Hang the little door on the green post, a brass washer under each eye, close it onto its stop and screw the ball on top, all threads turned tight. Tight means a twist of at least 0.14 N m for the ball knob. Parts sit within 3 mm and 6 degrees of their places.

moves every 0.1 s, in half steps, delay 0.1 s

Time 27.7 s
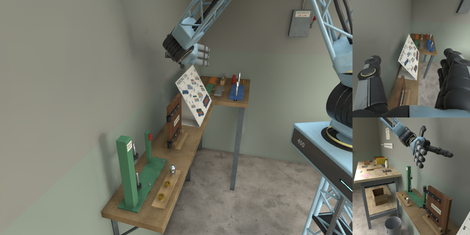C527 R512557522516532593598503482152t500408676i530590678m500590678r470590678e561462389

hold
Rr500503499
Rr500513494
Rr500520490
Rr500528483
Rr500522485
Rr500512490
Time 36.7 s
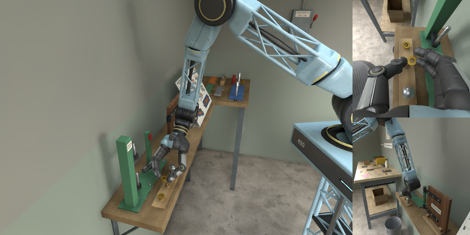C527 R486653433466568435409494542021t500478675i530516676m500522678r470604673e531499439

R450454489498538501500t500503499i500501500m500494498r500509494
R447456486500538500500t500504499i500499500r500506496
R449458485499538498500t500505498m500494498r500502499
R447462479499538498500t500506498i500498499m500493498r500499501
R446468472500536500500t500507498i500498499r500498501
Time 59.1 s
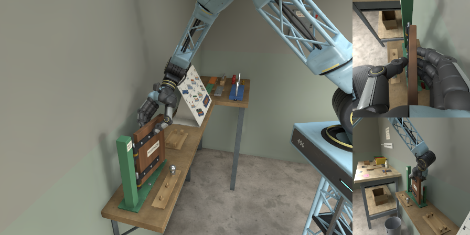C527 R474612453464568436412498548016t500480675i530519678m500519678r470519678e547479436

R478500508500480500500t500514495i500492498m500491497r500491497
R477500506500480500500t500512496i500493498m500492498r500492498
R483500504500484500500t500511497m500493498r500493498
R487500500500488500500t500510497i500494498
R492500499500492500500t500510497m500494498
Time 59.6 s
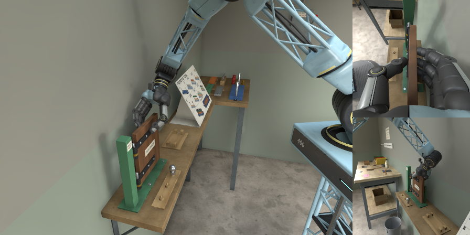C527 R470612455473568432407498536017t500479675i530519678m500519678r470519678e542485437

R492500499500494500500t500509497r500494498
Ri500495498
hold
Rt500509497m500495498r500495498
hold
Ri500495499
R497502497t500504498i500498499m500497499r500498499
Rt500501500i500499500m500500501r500500501
R497500497t500499500i500501500m500501500r500501500
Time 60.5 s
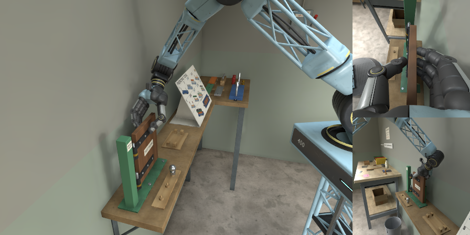C527 R468612455476568430405499531018t500478675i530519678m500519678r470519678e541487438

R497498497
R497486497t500500499i500502500m500502500r500501500
R499468498t500500499i500502500m500502500r500502500
R500446500t500496500i500505500m500506500r500506500
R501428502t500491500i500508500m500509500r500509500
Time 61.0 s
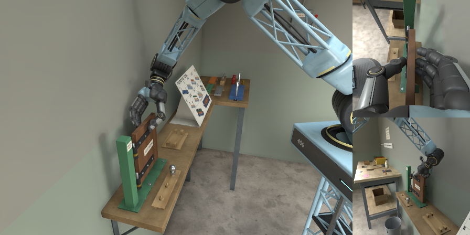C527 R468608454476568430405498531022t500476675i530521678m500521678r470521678e542486437

R507422499502502499500t500491501i500509500m500510500r500510500
R519422498503508497500i500507500e543448467
R536438494505516496500
R554462490509526495500t500498500m500501500
R565484488511532494500
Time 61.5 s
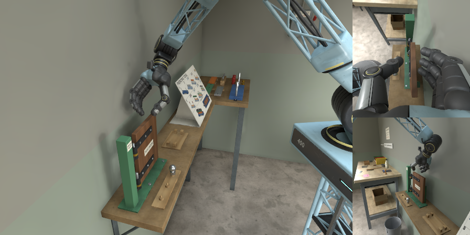C527 R471592454473569433407499537041t500468676i530531678m500531678r470531678e551474431

R568494488509532492500
R559496490509528492500
R543498493508520494500
R526498494505512496500
hold
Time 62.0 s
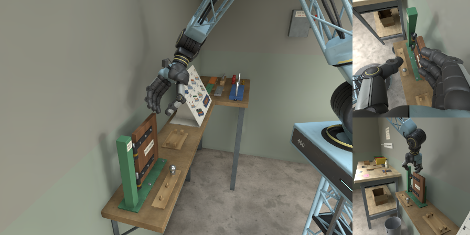C527 R486589452461576448420500559042t500466676i530531678m500532678r470531678e568460422

hold
R498500501
hold
Ri500501500r500501500
Rt500491503i500513503m500508502r500513503
Rt500472506i500540504m500527505r500540504
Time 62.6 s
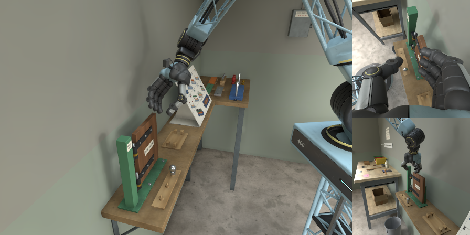C527 R487589452461576448420500560042t500466676i530532678m500532678r470531678e569459421

Rt500453503i500574490m500541503r500574490
Rt500450497i500569483m500549497r500569483
Rt500466496i500553477m500535495r500553477
Rt500482496i500523486r500524486
Rt500490497i500514490m500507498r500514490
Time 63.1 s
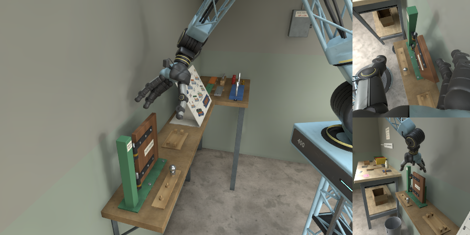C527 R487589452461576448420500560144t500416679i530611667m500584680r470611667e569459421

hold
R500500500500502500500t500499499m500499500
R503504500501510494500t500505500m500495500
R507510499500518490500t500508500m500492500
R510514500500526484500t500510499m500490499
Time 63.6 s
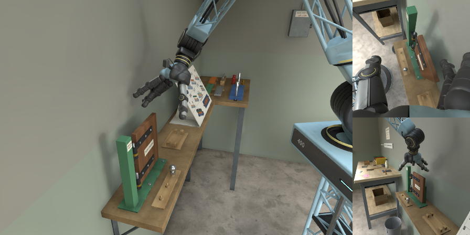C527 R487589452461576449421500561152t500409677i530624657m500589678r470623659e569459420

R512518498500532482500t500509499m500490499
R510520500499534480500t500508499m500490499
R510520500499534480500t500507499m500490500
R510522500500534482500t500507499m500489500
R508522501502534480500t500507500m500489501e499498470
